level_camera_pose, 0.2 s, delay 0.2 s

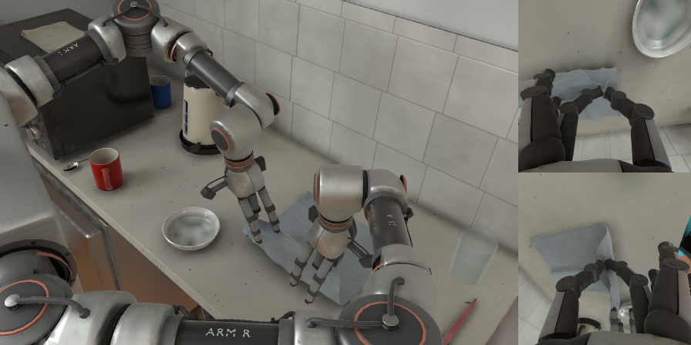R 149 720 633, 7 98 18, -74 17 -65, 0, tips 0 -7 145, 23 83 143, 0 7 148, -23 78 145. L -15 721 790, 11 99 12, -52 -5 85, 0, tips 0 8 145, 23 -78 145, 0 -8 147, -23 -77 145. Base. Camera 857, 1 61 79, 100 -1 0
R537680408507598518426517435000t500500500i500500500m500500500r500500500 L496680447511599512448495585000t500500500i500500500m500500500r500500500 B500500500

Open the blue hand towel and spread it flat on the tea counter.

R526697397502600505429505429000t500532478m500451458 L485697436503600503448499586000t500467477m500547461r500499500
